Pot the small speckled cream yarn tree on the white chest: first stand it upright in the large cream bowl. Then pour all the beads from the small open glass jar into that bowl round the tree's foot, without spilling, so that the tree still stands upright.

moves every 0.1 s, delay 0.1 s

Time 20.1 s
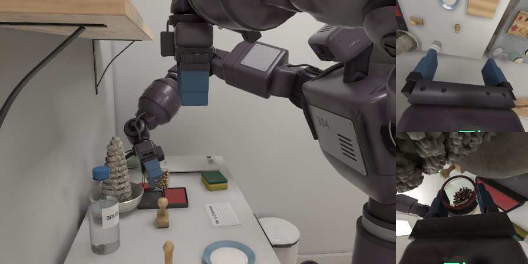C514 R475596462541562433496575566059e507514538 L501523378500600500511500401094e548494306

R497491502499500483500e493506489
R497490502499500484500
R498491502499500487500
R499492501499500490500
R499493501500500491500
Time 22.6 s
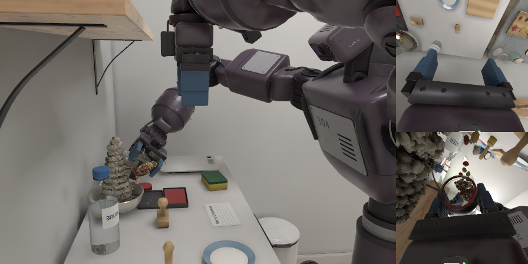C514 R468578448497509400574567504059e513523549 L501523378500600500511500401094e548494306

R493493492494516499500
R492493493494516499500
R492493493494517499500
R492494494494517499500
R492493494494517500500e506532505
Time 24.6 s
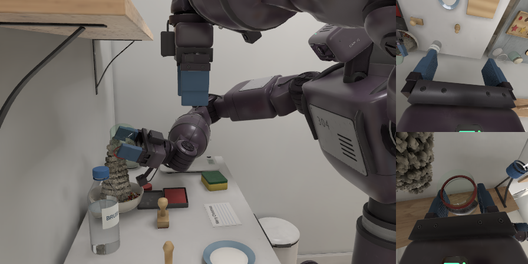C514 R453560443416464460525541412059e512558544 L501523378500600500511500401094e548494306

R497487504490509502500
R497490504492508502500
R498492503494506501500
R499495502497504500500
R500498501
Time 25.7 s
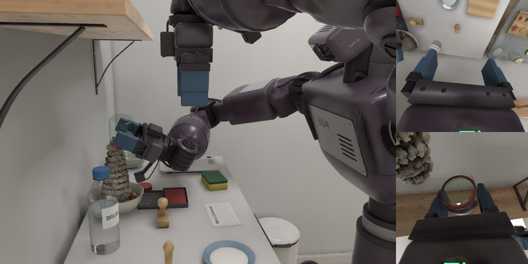C514 R453555445414458472516530406059e511562540 L501523378500600500511500401094e548494306

R516503504512473502500
R519503504514469503500
R520504504514468503500e520470531
R519505505513471503500e515470522
R517505505512474502500e511471515
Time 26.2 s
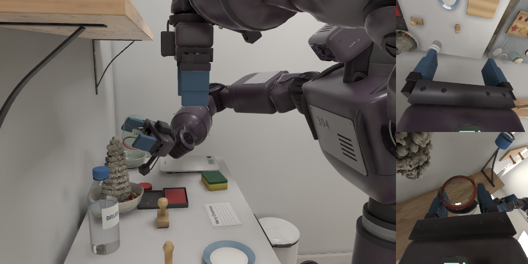C514 R461557447440466427555549432059e519549556 L501523378500600500511500401094e548494306

R516504504511476502500e507472510
R515504505511477502500e503471505
R516505505511476502500
R517505506512474502500
R519505507513472503500
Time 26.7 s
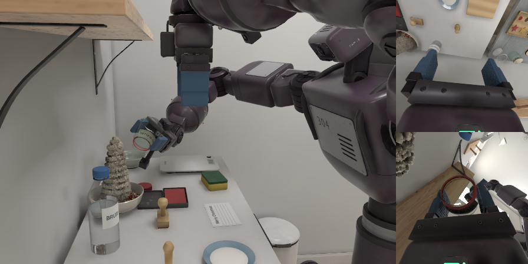C514 R470559450477481404574560470059e523534561 L501523378500600500511500401094e548494306

R520507510514471505500
R519511512515471508500
R516515514515473512500e490479486
R513519515515475517500
R511521516515476520500
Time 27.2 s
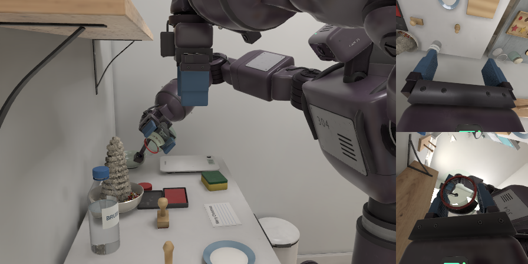C514 R479565456525506403567571522059e520521556 L501523378500600500511500401094e548494306

R510523518515476522500
R508523518514477522500
R506522519513478523500
R499519520510481525500
R490516522504485528500e502492500
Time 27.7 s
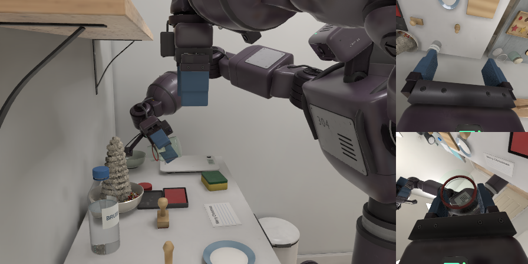C514 R483576465550543425521578559059e516516551 L501523378500600500511500401094e548494306

R481513523498490530500e506496506
R475510523494493532500
R472509522492494533500
R470509519492494533500
R469512516492494533500
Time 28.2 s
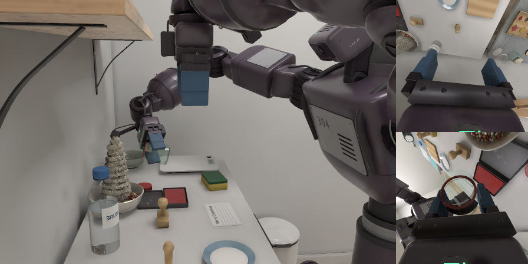C514 R472582477531563429467577554059e520515555 L501523378499600500511500401094e548494306

R467514512491494533500
R467515510491495533500e502517506
R466515509491495533500e501519504
R466514509491495533500e501523504
R467514509491494533500e500529503
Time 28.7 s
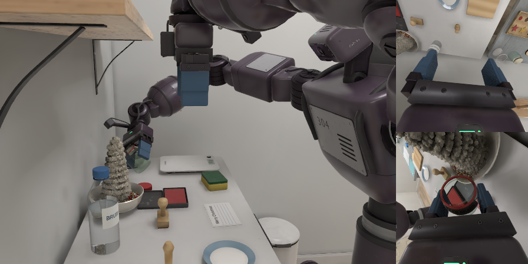C514 R455590483502562422422550538059e521523559 L501523378499600500511500401094e548494306

R468515509491495533500e500533502
R468515508491495532500
R472516507492496528500
R480521505494497521500
R488525502496498512500
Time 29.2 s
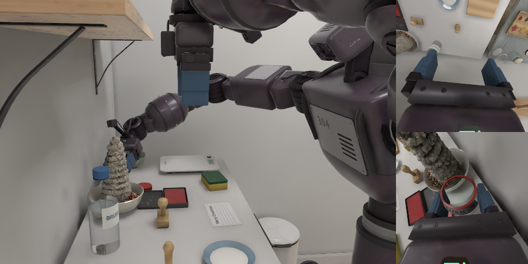C514 R439598488481546413403506525059e521540559 L501523378499600500511500401094e548494306

R495524500498499505500
R498518500
R500511500
R500507499
R500503499
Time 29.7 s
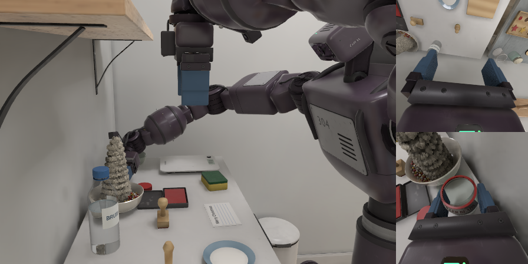C514 R437607488479542412403500523059e520551556 L501523378499600500511500401094e548493306

R500502500500500500500
hold
hold
R500500500500500500500
hold
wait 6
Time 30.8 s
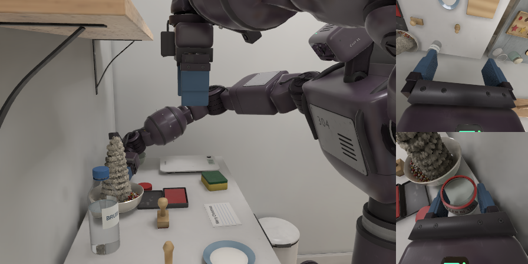C514 R437607488478542412403499523059e520551556 L501523378500600500511500401094e548494306

hold
R500500500500500500521
hold
hold
hold
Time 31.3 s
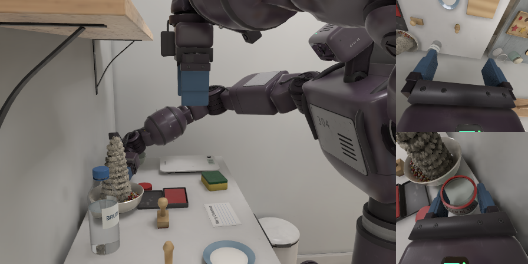C514 R437607488478542412403499523059e520551556 L501523378499600500511500401094e548494306

hold
hold
hold
hold
R502497507500500499500
R504493515
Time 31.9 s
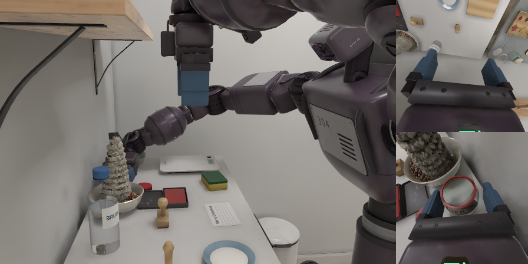C514 R437607488478542412403499523080e520551556 L501523378499600500511500401094e548494306

R506487525
R507482531500500500514
R508474533
R508468532
R507462530
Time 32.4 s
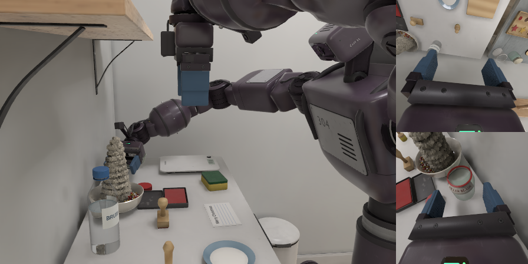C514 R440599500479542412403500524080e526545563 L501523378500600500511500401094e548494306

R506461527
R505467522e510477509
R504478515e507484506
R502488507
hold
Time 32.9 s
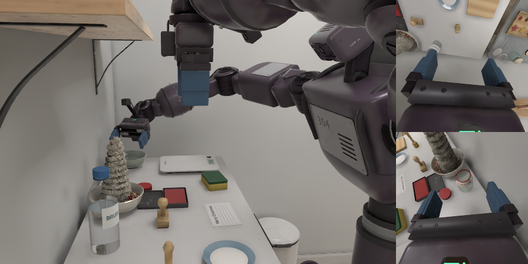C514 R443582513478542412403500524094e533534569 L501523378500600500511500401094e548494306

R500499501
hold
hold
hold
hold
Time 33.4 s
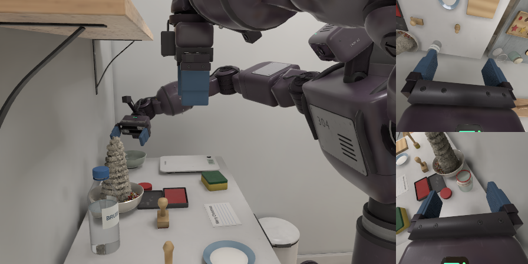C514 R443581514478542412403500524094e533534569 L501523378499600500511500401094e548494306

hold
hold
hold
hold
hold
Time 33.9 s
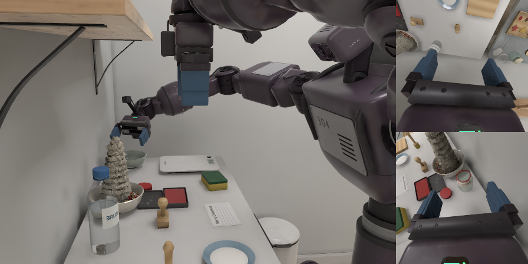C514 R443581514479542412403500524094e533534569 L501523378499600500511500401094e548494306

hold
hold
hold
hold
hold
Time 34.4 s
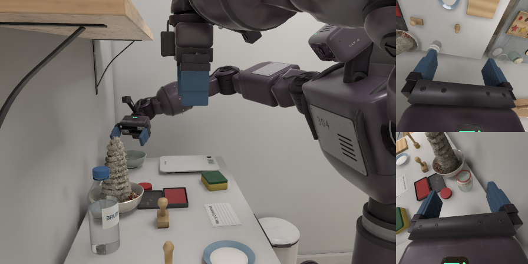C514 R443581514479542412403500524094e533534569 L501523378499600500511500401094e548494306

done
